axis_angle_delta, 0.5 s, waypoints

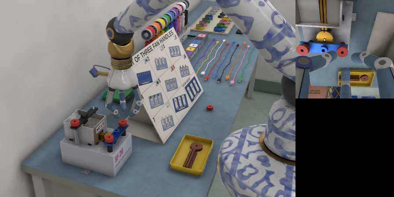R 534 -17 162, 0 -1 -100, -45 -89 1, 30, tips 0 -25 147, 17 13 146, -20 13 147. Base. Camera 122 797 714, 33 -81 -49, -92 -38 0

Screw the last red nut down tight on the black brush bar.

position: -5.9 -6.5 3.0; rotation: 0.01 0.02 1.00 21.0; gripper: 3.2; thumb: 0.0 0.0 0.0; index: 0.3 0.0 0.1; middle: -0.1 -0.1 0.0
base: 0.0 0.0 0.0
